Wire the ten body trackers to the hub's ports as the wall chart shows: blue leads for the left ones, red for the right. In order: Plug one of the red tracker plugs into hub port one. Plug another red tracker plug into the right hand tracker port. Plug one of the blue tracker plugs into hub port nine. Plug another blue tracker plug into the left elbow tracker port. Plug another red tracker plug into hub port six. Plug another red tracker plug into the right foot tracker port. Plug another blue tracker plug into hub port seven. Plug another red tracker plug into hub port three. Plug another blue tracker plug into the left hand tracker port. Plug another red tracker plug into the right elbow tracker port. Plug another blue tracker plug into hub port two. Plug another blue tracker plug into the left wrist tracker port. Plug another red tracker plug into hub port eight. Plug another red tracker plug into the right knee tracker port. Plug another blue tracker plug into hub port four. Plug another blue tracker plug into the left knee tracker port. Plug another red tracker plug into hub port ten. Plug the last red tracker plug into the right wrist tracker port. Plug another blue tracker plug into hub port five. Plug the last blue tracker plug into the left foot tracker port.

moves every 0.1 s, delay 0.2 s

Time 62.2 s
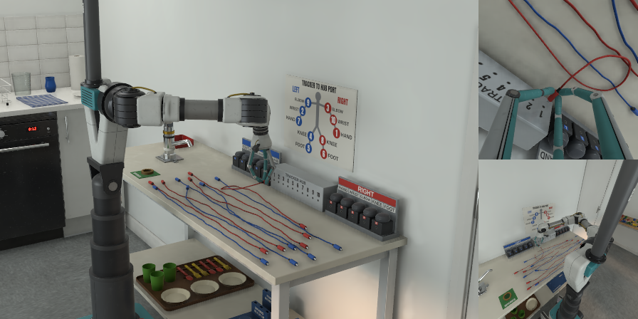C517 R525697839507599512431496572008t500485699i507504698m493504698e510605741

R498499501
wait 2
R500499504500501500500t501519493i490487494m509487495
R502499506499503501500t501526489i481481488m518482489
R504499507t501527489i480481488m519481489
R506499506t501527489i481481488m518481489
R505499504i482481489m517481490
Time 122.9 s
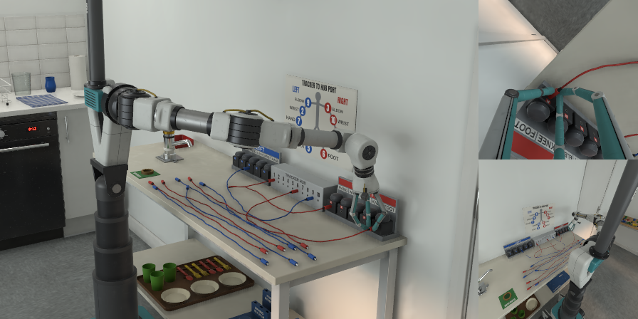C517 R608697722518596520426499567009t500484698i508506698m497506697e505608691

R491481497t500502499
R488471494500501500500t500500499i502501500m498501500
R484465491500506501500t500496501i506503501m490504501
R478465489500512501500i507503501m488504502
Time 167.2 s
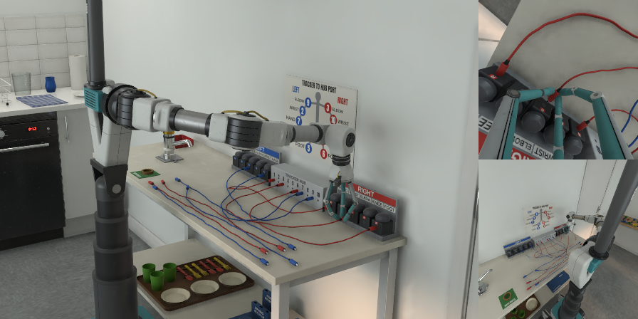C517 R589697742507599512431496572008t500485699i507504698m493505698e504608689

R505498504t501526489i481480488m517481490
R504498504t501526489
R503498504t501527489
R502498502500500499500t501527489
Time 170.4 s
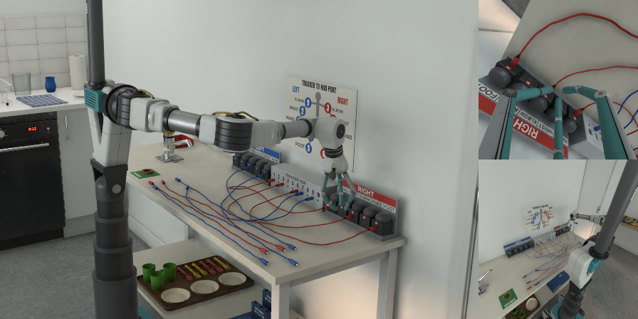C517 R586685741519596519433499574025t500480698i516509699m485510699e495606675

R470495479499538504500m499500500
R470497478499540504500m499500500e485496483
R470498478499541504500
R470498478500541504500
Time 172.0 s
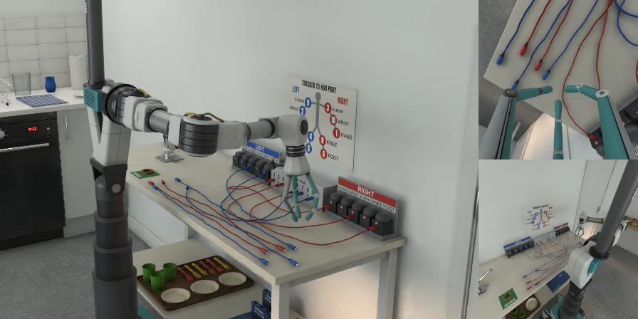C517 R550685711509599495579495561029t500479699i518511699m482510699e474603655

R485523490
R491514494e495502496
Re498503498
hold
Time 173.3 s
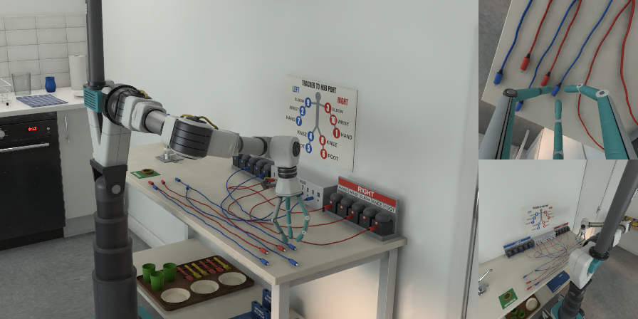C517 R544702705508600495584496554029t500479699i518511699m482510699e470604652

R498509500t500502500i498499500m502499500
R498507500t500504500i496497500m504497500
R499505501
R499505500t500504500i496498500m504497500
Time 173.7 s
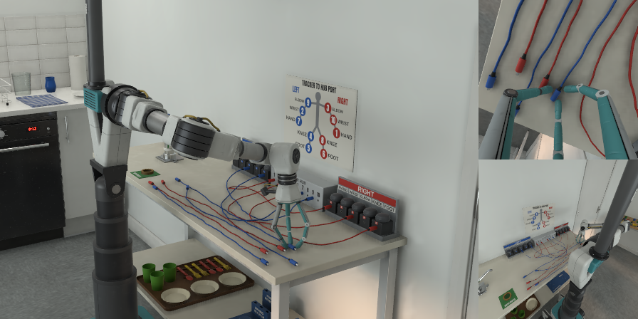C517 R544706705508600495584496554025t500481699i517510699m484509699e471604652

R499505499t500504500i497498500m504498500
Ri497498501m505498500
R499505500t500499501m501500500
Ri497498501m499500500
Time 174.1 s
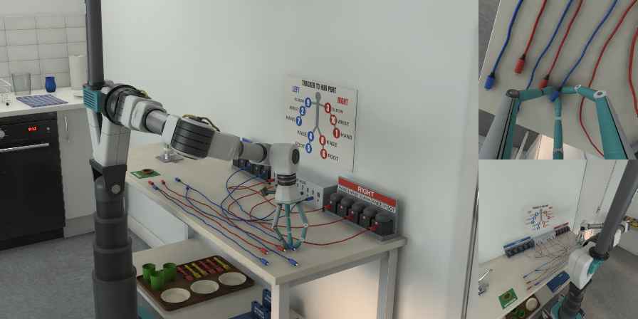C517 R543706705508600495584496554017t500485699i512508699m488508700e471604652

Ri497498500
Ri497498500
Rt500502499i498498499m505497498
R499504500t500507498i492495497m512493496
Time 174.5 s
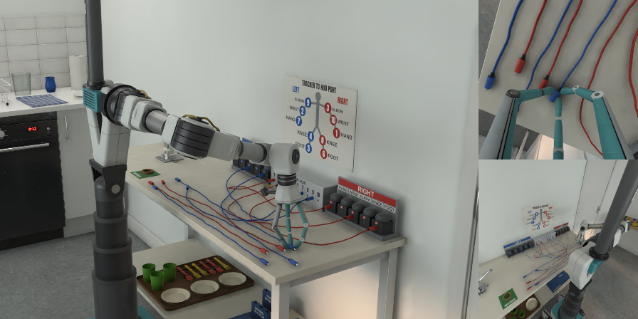C517 R544706706508600495584496554015t500484699i510506699m487508700e471604652

R499501500t500512496i486491494m517490493
R499497500t500513496i486490494
R500492501500499499500m508491496
R501485503500495499500i489490495m506491497
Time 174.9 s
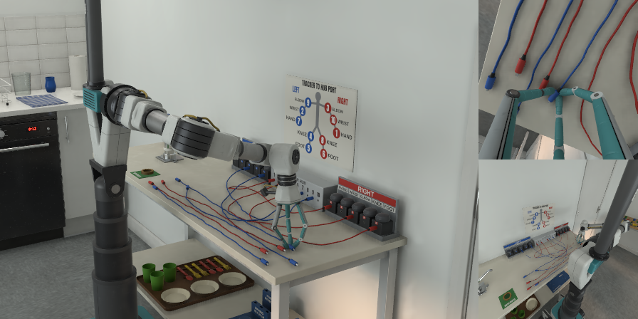C517 R543706705508600495584496554007t500485698i506505698m495506697e471604652

R502478507500490499500t500509498i494492497m501494499
R504472512500481499500i495492497
R507468518499474499500
R509466521499467500500t500510497i496492497m502494498
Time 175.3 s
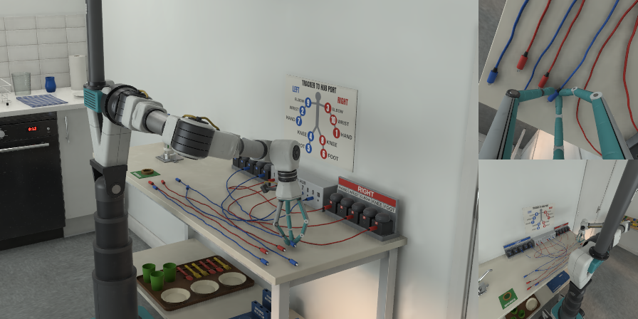C517 R545701707509599496578495562008t500485699i506505698m494505698e470604652

R510464523499464500500
R510464524499462500500
R510464525499462499500t500511496i496491497m501494499
R507467530500464499500
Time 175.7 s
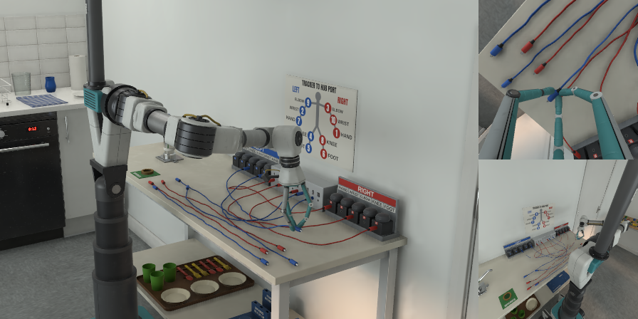C517 R548691713511599499554496584008t500485699i506505698m494505698e472603653

R504472537500466499500
R497481549500471500500e522500516
R490490561500475499500e527500521
R484497571500479500500t500512496i497490497m500493499e532501527
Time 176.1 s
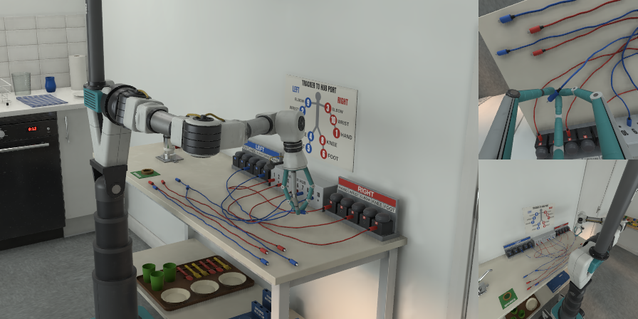C517 R550682723511599503517496598008t500485698i506505698m493505698e476604656

R481501576500480499500e534500531
R481502578500481499500e536502537
R480502579500481499500t500511497i497491497m500493499
R480502579500482500500
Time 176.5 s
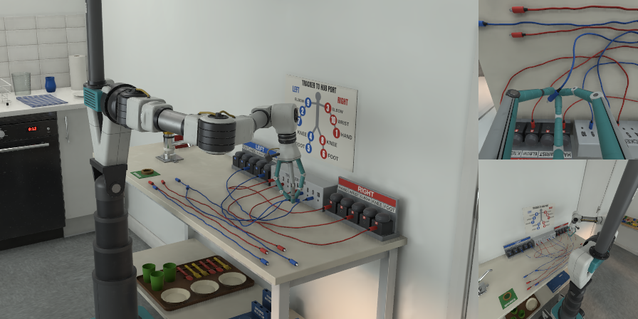C517 R546681746511599505492496600008t500485698i506504698m493505698e486604664

R479503579501482500500
R479503579501482500500
R479503579501482499500e531504554
R480503579501482499500t500512496e529503558
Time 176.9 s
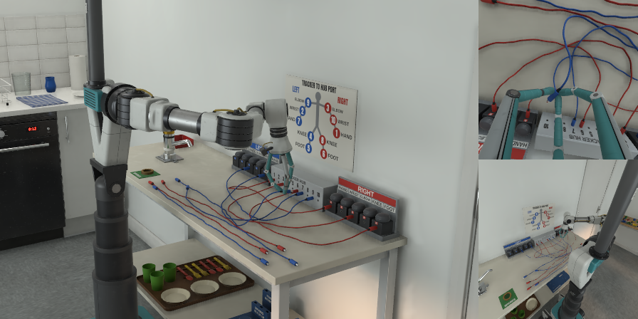C517 R539682774510599507470496595008t500485699i506504698m493504698e501606683

R480503579501481499500e526502560
R480503579501481499500
R480504579501481499500
R480504578501482500500
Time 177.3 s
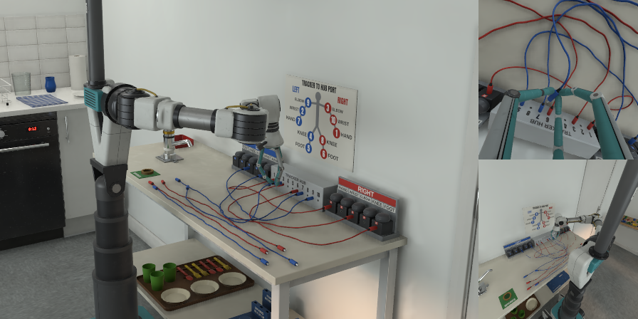C517 R533684800509599509450496587008t500485699i506504698m493504698e510606703

R482506574500483500500
R488511562500486500500
R495518548501490499500
R503524532501494499500e501510531
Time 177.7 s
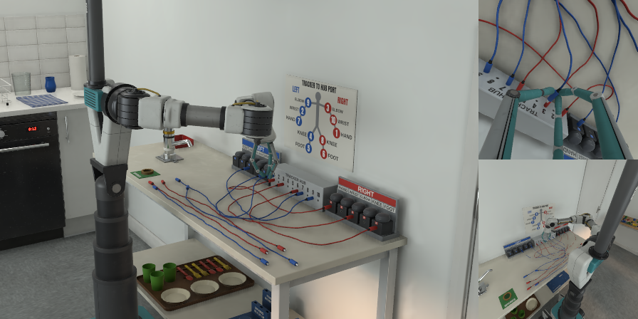C517 R527686824506599511435496576008t500485699i506504698m493504698e514609725

R508528520
R509524511
R507519506
R504510503
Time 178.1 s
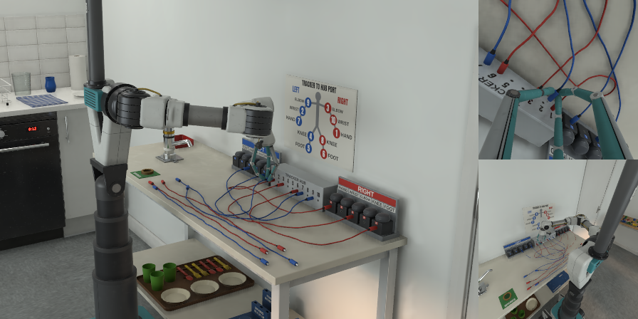C517 R529694833506599511431496572008t500485699i506504698m493504698e514612734

R501504502
hold
hold
hold
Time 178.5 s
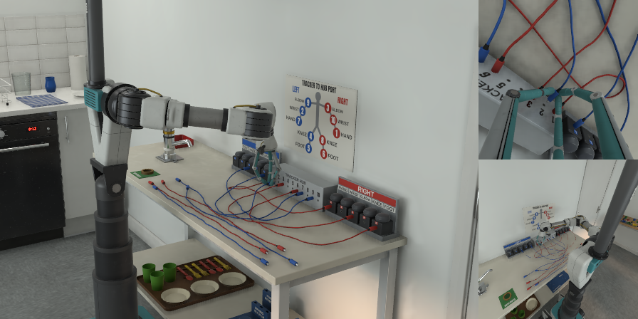C517 R530697834507599512431496572008t500485699i506504698m493504698e514614735

R501499502500501500500t501519493i490486494m507489496
R504499503t501526489i481480488m517483490
R505499504t501526489m517482490
R504499504t501526489
R503499503t501526489i482480488m515483491
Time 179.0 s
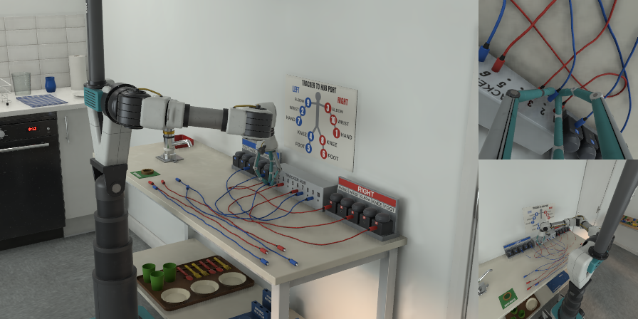C517 R532697834506599512431496573006t500486698i505504697m494504698e514614735

R503499503500500499500
R503498503501499497500
R503498503503497496500
R503498503504496494500t501529488i481478487m516482490
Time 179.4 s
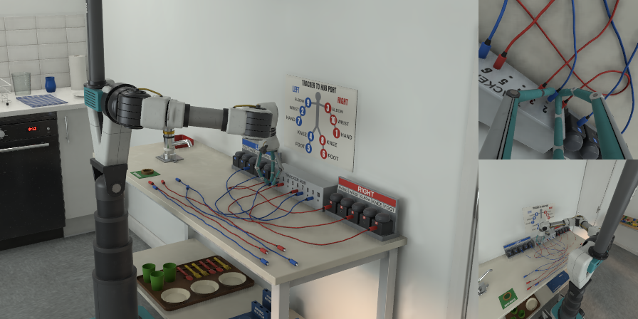C517 R533698835507599512431496572006t500486698i505504697m494504698e514614736

R504498503505496493500t501532486i477476484m519480488
R505498504505496493500t501535483i473473481m523477485
R505497505505496494500t501535483i471472479m524476484
R507497506504497494500t501532485
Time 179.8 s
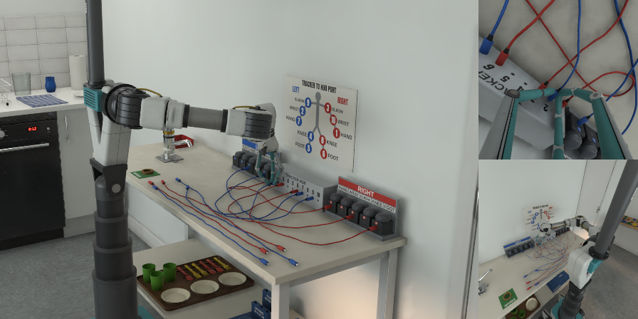C517 R534698836512598516428497570005t500486698i505504697m495504698e514615734

R509497506503497495500t501532486m522477485
R509497507503498496500
R508496507t500531487i464479478m533480478
hold
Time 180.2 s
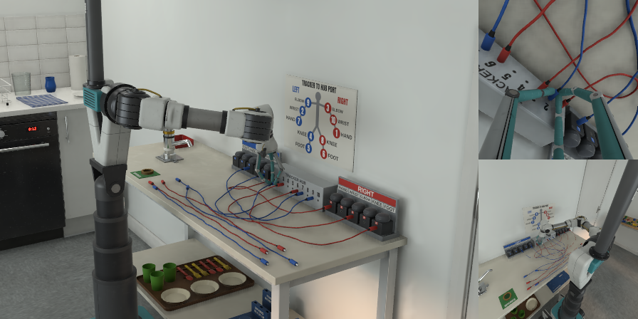C517 R535698836516597520426499567005t500486697i506504697m496504697e514616732

hold
hold
R501497503
R497497500t500523491i473483485m524483486
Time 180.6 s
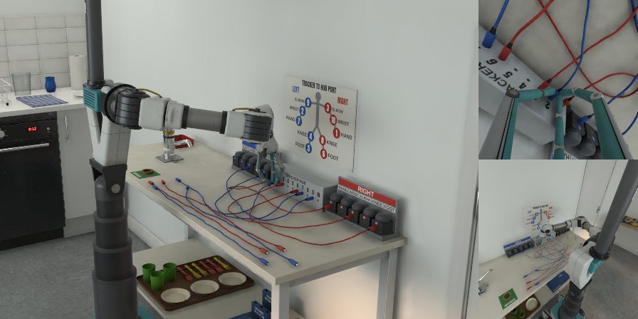C517 R535698837516597520426498567005t500487697i506505697m498505697e514616732

R496497499t500508497i490494496m508494496
R494497498t500499500i501500500m500501500
R494497498t500499500i502501500m500501500
R494497498t500499500i502501500m500501500
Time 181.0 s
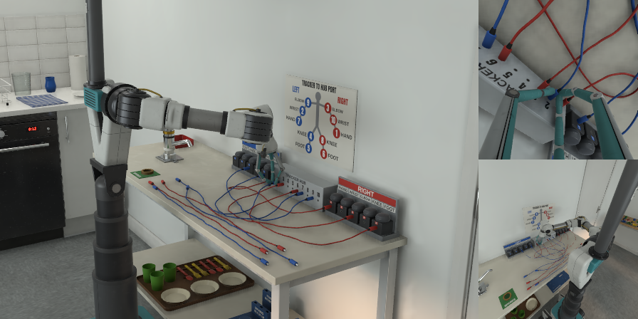C517 R535697836517596521426499567007t500485697i506505698m496505697e514616730

R495496498
R495492498
R492482497
R487471496500499500500t500497500i505502500m495502500
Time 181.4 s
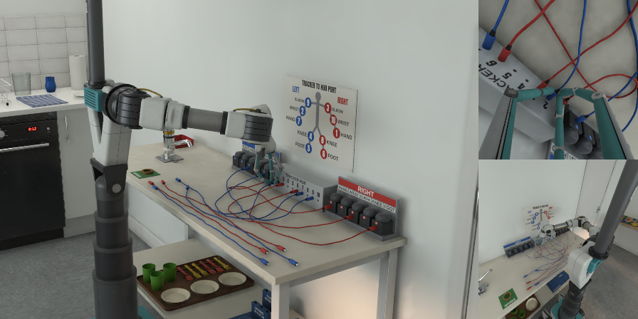C517 R533696836517596521425499567010t500484697i508506698m496506697e514615729

R476465499499494500500t500495501i508504501m489504501e502481495
R463465504498488501500t500496502i508504502m489504502
R447474514497479502500t500499502i506502502m492503502
R433484522497471503500i503501501
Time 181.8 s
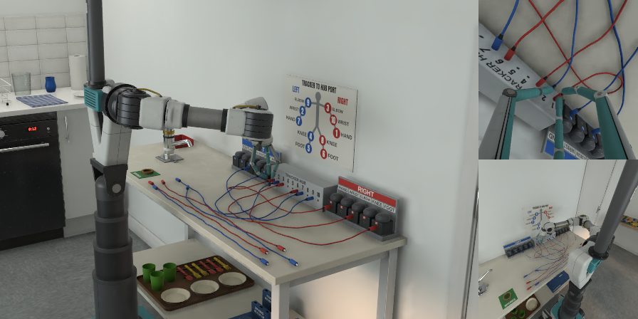C517 R527687835516596522422499563024t500479698i515510699m486509698e514611728

R424493528496466504500m498501500
R419496532495463503500
R417498533495462503500t500499500m499500500e497495549
R416498534495461502500
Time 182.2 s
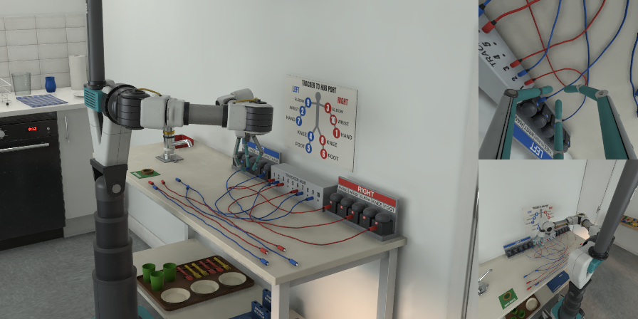C517 R504683843506598521406498533028t500480700i518510700m483511699e514609737

R416498534495461502500
R416499534494461501500
R416499534494461501500
R417500534494462500500
